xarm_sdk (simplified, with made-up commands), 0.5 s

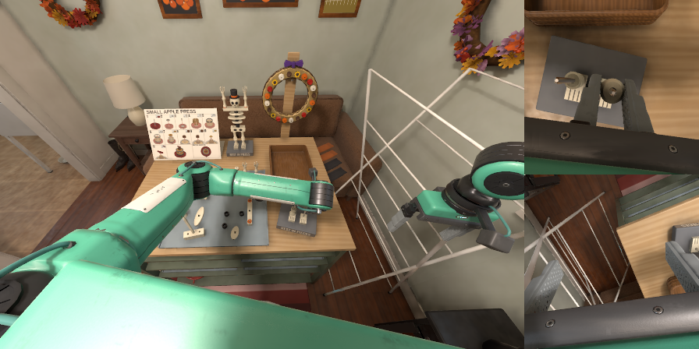R 389 -324 345, 0 0 -100, 0 100 0, 110. L 554 -94 153, 47 1 -88, 0 -100 -1, 22. Base. Head 11 47. Camera 133 13 747, 67 13 -73, 19 -98 0
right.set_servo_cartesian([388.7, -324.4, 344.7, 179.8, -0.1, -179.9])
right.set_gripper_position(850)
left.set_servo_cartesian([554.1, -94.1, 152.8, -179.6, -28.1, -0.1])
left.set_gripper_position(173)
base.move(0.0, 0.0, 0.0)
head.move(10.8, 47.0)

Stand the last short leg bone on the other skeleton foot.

right.set_servo_cartesian([388.7, -324.4, 344.7, 179.9, -0.1, -180.0])
left.set_servo_cartesian([554.5, -94.0, 85.3, -179.7, -28.2, -0.1])
left.set_gripper_position(84)
head.move(10.7, 47.0)
